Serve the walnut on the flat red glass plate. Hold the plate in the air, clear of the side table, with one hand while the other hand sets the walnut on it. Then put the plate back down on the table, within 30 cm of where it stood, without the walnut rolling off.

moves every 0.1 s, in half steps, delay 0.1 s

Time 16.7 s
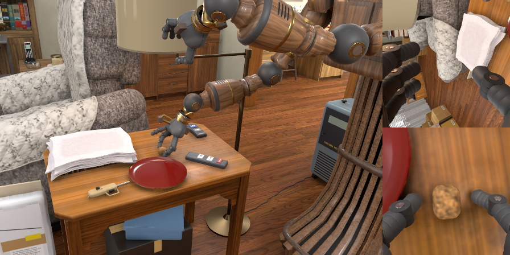C525 R478660543451586487460492591053t500464645i523602629m500535646r477603629e584583576 L493543480456556570530583453056t500538645i523464647m500464647r477464647e600531457

Rt500512500m500488500
hold
Rt500512500m500488500
R500502502t500503499i500500501m500497499
Rt500505499i500495504m500494499r500497503
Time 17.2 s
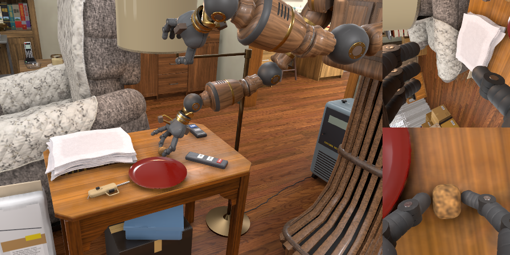C525 R478660543451586487460492591030t500475645i523602629m500522646r477603629e584583576 L493543480456556570530583453056t500538645i523464647m500464647r477464647e600531457

Rt500505499i500494505m500494499r500494505
Ri500493505m500494499r500493506
Ri500498502
Rr500495504
Rt500504499i500502499m500495499r500497502
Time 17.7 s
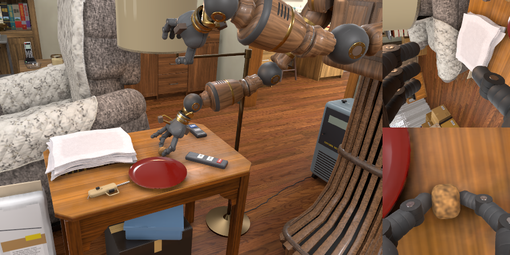C525 R478660543451586487460492591026t500477645i523593637m500520646r477596635e584583576 L493543480456556570530583453056t500538645i523464647m500464647r477464647e600531457

hold
Rr500499501
Rr500497502
hold
Ri500499501r500499501
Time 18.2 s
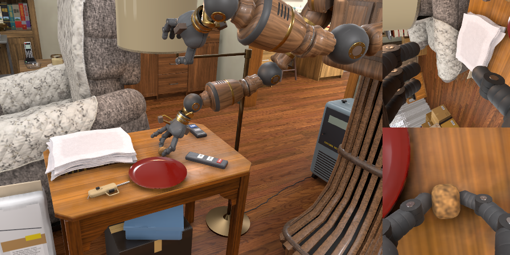C525 R478660543451586487460492591026t500477645i523594636m500520646r477592638e584583576 L493543480456556570530583453056t500538645i523464647m500464647r477464647e600531457

Rr500499501
hold
R500498502r500501499
R504486504
R506468506i500501499r500503498
